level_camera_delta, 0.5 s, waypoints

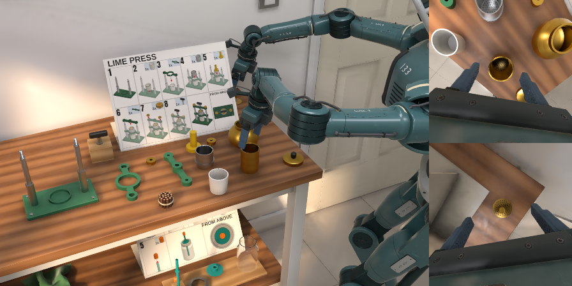R 72 918 1737, -25 96 11, 36 -1 93, 110. L 96 871 1314, -17 98 10, 55 1 84, 78. Base. Camera 993, -1 56 83, 100 1 0

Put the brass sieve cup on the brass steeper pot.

R500500500500500500500 L498558505
